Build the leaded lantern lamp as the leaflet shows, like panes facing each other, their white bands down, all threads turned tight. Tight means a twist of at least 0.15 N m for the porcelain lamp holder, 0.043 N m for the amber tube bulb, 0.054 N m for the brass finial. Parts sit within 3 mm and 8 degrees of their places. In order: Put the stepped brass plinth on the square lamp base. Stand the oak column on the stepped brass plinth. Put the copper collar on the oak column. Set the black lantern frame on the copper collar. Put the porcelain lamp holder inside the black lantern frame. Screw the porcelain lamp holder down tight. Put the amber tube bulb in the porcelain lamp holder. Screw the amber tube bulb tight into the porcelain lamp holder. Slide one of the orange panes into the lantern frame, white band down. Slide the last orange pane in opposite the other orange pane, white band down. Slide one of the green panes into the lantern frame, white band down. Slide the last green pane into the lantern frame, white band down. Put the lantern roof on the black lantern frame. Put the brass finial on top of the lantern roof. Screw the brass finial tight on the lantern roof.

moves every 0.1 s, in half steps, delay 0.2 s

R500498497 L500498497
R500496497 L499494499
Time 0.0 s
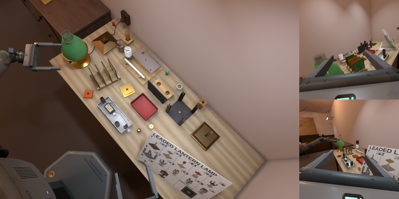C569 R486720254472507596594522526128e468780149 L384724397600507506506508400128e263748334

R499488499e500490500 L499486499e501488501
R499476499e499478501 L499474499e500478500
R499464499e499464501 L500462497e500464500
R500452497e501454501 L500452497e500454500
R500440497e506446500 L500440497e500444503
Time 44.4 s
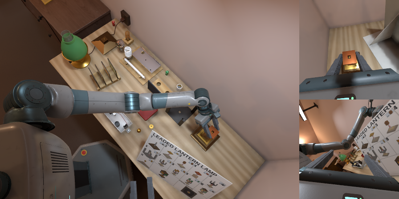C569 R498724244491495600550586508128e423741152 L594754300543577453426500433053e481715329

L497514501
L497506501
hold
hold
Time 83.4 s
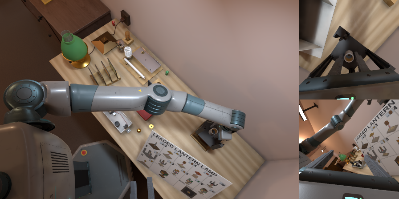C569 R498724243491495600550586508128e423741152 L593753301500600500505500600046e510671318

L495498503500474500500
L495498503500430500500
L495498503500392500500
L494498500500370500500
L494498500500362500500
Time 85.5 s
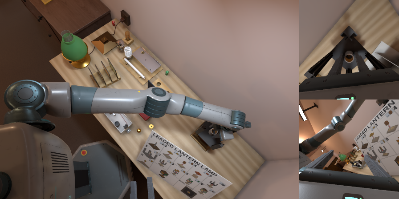C569 R498724243491495600550586508128e423742151 L593753301500600500520500402046e509674316

L496498501500360500500
L495498503500358500500
L495496503500358500500
L495498503500358500500
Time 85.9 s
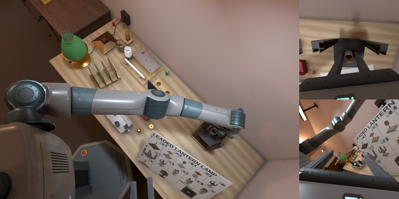C569 R498724243491495600550586508128e423742151 L593753301500600500586500449046e509676314

L496496501500360500500
L496498501500360500500
L496498501500358500500
L496498501500382500500
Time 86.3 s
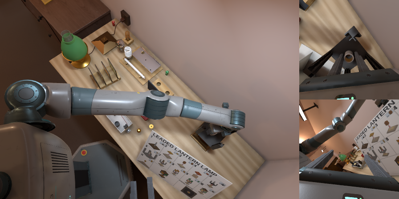C569 R498724243491495600550586508128e423742151 L593753301500600500596500529046e508677314

L496498501500428500500
L496496501500468500500
hold
L496496501500498500485
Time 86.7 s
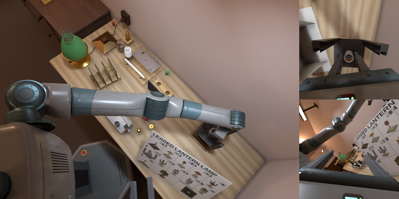C569 R498724243491495600550586508128e423742151 L593753301500600500556500583046e508677313

hold
hold
hold
L495498503500524500494
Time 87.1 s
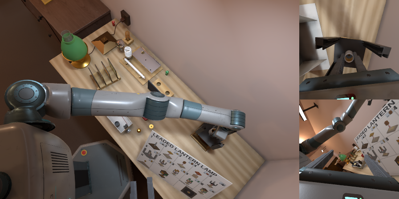C569 R498724243491495600550586508128e423742151 L593753301500600500552500585035e509677313

L495498503500568500500
L495498503500608500500
L495498503500630500500e501496496
L495498503500638500500
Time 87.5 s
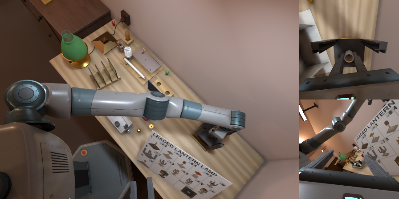C569 R498724243491495600550586508128e423742151 L593753301500600500569500572035e509677313

L497498503500640500500
L497498503500642500500
L497498503500642500500
L497498503500642500500
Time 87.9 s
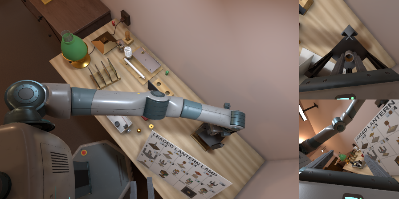C569 R498724243491495600550586508128e423742151 L592753301500600500600500500035e509677314

L497498503500640500500
L497498503500640500500
L497498503500640500500
L499498502500642500500
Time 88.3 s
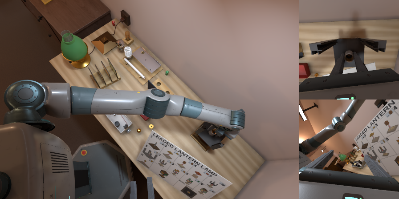C569 R498724243491495600550586508128e423742151 L592753301500600500568500427035e509675315

L499498502500642500500
L499498502501642498500
L499498502499642497500
L497498501498642499500
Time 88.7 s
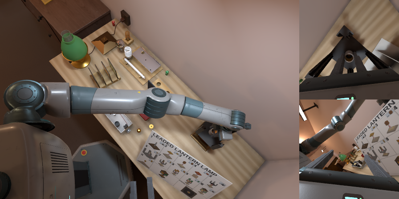C569 R498724243491495600551586508128e423742152 L592753301499600500492500400035e509674315

L497498501498640499500e500496492
L498498499498640499500
L498498499498640499500
L498498499498642499500
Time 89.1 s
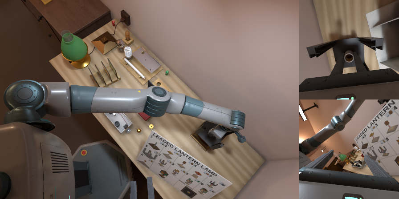C569 R498724243491495600550586508128e423742152 L592753301500600500421500438035e509673316

L498498499500642500500
L498498499500642500500
L496498499500642500500
L496498499500642500500
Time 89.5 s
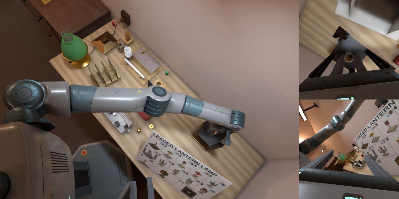C569 R498724244491495600550586508128e423741152 L593753301500600500401500516035e509673317

L496498501500640500500
L496498501500640500500
L496498501500640500500
L496498501500616500500
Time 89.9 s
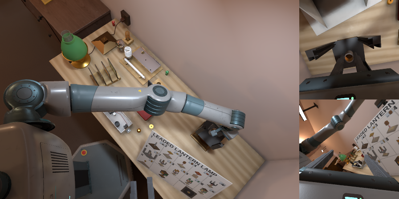C569 R498724244491495600550586508128e423741152 L593753301500600500445500583035e510672317

L496498501500574500500
hold
hold
hold
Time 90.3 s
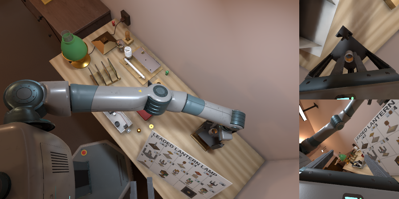C569 R498724243491495600550586508128e423741152 L593753301500600500502500600035e510671317

hold
L496498501500500500511
hold
hold
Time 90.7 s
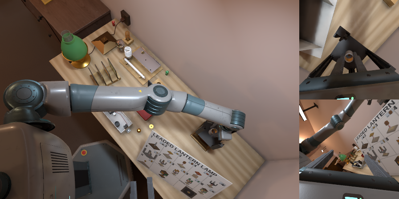C569 R498724243491495600550586508128e423741152 L593753301500600500505500600037e510671317

hold
L496496501500492500500
L496496501500458500500
L496498501500416500500
L495498503500386500500e499508489
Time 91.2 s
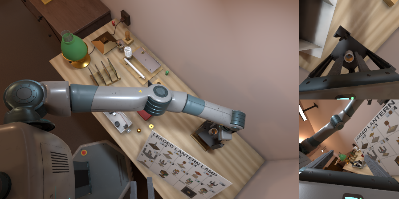C569 R498724243491495600550586508128e423741152 L593753301500600500504500600046e510671317

L493498502500372500500
L493498502500370500500
L496496501500368500500
L496496501500368500500
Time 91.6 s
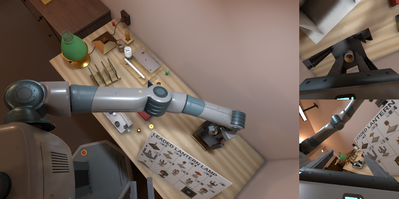C569 R498724243491495600550586508128e423742151 L593753301500600500450500587046e510672316

L496498501500368500500
L496498501501368498500
L496498501501368498500
L495496503500368500500
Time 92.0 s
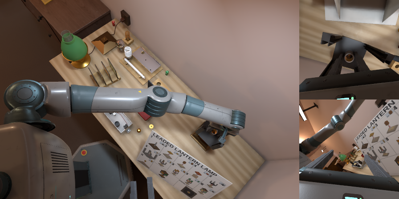C569 R498724243491495600550586508128e423742151 L593753301499600500404500527046e510672316

L495498503500368500500
L496498501500368500500
L496498499500368500500e498506487
L496498501500368500500
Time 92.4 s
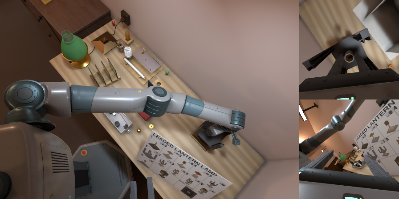C569 R498724244491495600550586508128e423742151 L593753301500600500412500452046e510673316

L496498501500368500500
L496496501501368498500
L496496501501368498500
L496496501501368498500
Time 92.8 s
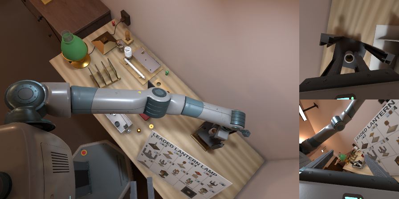C569 R498724243491495600550586508128e423742151 L593753301499600500471500404046e509674315

L496498501500368500500
L496498501500368500500
L496498501500368500500
L495498503500368500500e500502481
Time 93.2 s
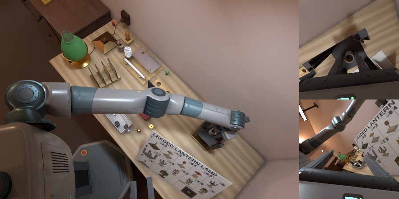C569 R498724244491495600550586508128e423742151 L593753301500600500546500411046e509675316

L496498501500374500500
L494498500500410500500
hold
hold
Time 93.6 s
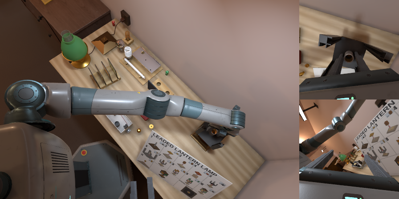C569 R498724243491495600550586508128e423742151 L593753301500600500595500468046e509676314

L497496503500496500484
hold
hold
L497496501
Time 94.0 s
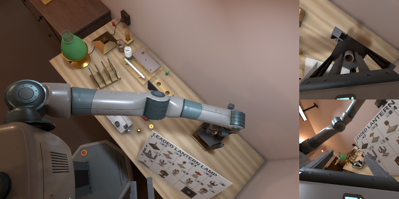C569 R498724243491495600550586508128e423741152 L593753301500600500599500488041e509676313

L497496501501508498500
L497496501501544498494
L497496501501584498500
L497496501501614498500
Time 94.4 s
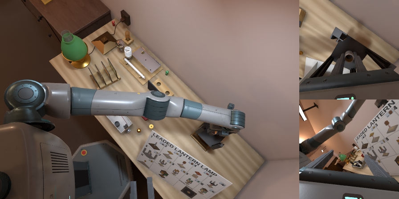C569 R498724243491495600550586508128e423741152 L592753301499600500599501487035e509676313

L497496501500626500500
L497496501498630499500
L497496501498632499500
L497496501500632500500
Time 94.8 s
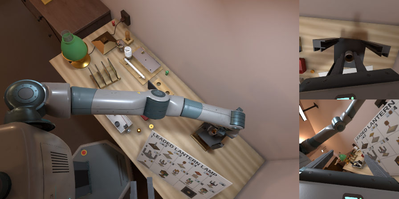C569 R498724243491495600550586508128e423741152 L593753301500600500577501436035e509675314

L497496501501632498500
L497496501499632497500
L497496501498632499500
L497496501498632499500
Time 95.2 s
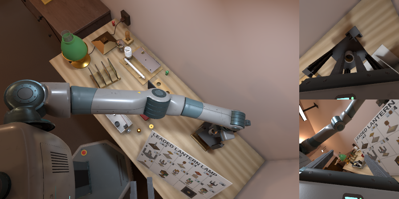C569 R498724243491495600550586508128e423741152 L593753301500600500511500401035e509674315

L497496501500632500500
L497496501498632499500
L497496501498632499500
L497496501498632499500
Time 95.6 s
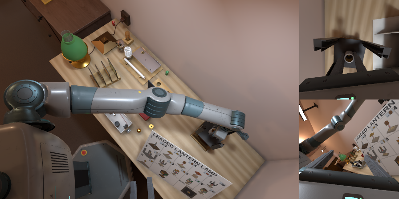C569 R498724243491495600550586508128e423741152 L593753301500600500438500421035e509673315

L497496501500632500500e501498490
L497496501500632500500
L497496501500632500500
L497496501500632500500
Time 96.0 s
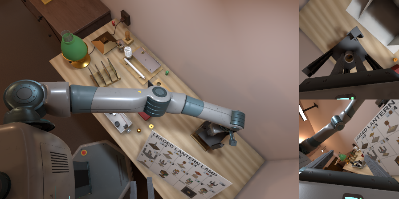C569 R498724243491495600550586508128e423741152 L592753301500600500401500487035e510673316

L497496501500632500500
L497496501500632500500
L497496501500632500500
L497496501500632500500
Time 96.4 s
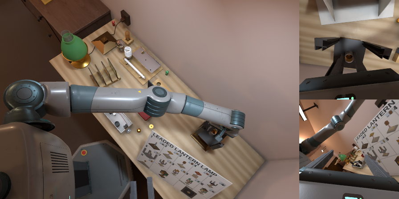C569 R498724244491495600550586508128e423741152 L592753301500600500420500559035e510672316

L497496501501626498500
L497496501501590498500
hold
L497496501500518500500
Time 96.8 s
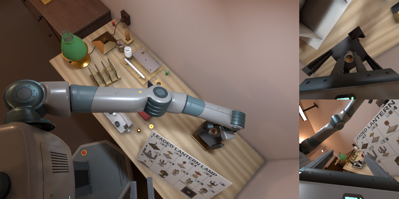C569 R498724243491495600550586508128e423741152 L592753301499600500483500599035e510671316

hold
hold
hold
hold
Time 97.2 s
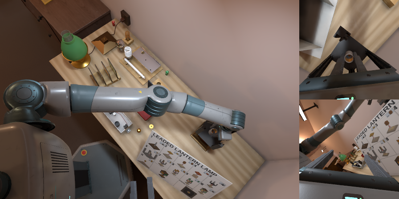C569 R498724243491495600550586508128e423741152 L592753301499600500504500600035e510671316

L497496501501500498511
hold
hold
hold
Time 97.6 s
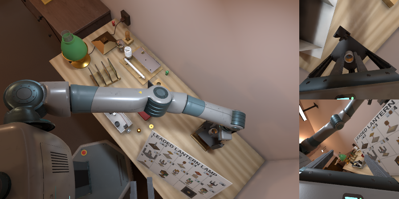C569 R498724243491495600550586508128e423741152 L593753301499600500505500600046e510671316

L496498501498478499500
L496498501498440499500
L496498501500406500500
L496498501500388500500
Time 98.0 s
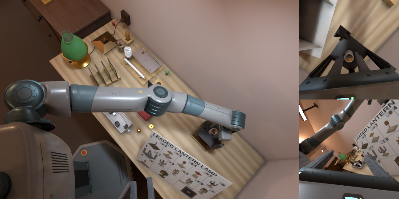C569 R498724243491495600550586508128e423741152 L593753301500600500502500600046e510671316

L494498500500382500500
L494496500500380500500
L493496502500380500500
L495496503500378500500e497508489
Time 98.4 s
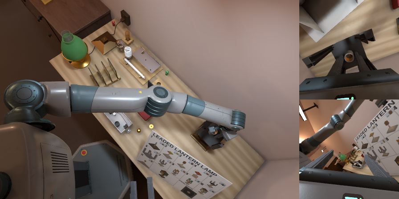C569 R498724243491495600550586508128e423741152 L593753301500600500446500584046e510671316

L496498501501378498500
L496498501501378498500
L496498501500400500500
L496498501500438500500
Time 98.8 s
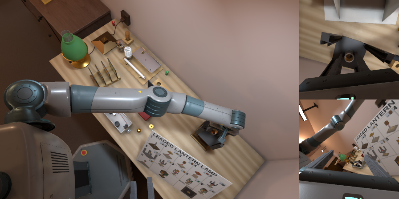C569 R498724243491495600550586508128e423742152 L593753301500600500404500529046e510672316

hold
hold
L496496501500498500484
hold
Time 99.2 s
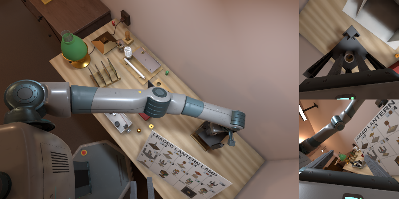C569 R498724243491495600550586508128e423742151 L593753301500600500401500485046e510673315

hold
hold
L497496501499518497500
L497496501499548497494
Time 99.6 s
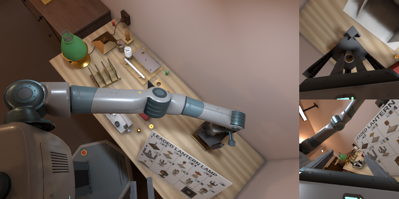C569 R498724243491495600550586508128e423742152 L592753301499600500401499484035e510673315

L497496501498576499500
L497496501500590500500
L497496501500596500500
L497496501498598499500
